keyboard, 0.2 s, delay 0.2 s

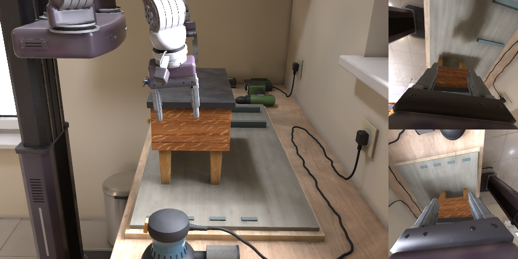R -34 305 818, 9 98 17, -100 10 -1, 70. L -31 302 1318, 10 98 -18, 100 -9 1, 70. Base. Camera 589, 0 39 92, 100 -1 0

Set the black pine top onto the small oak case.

-
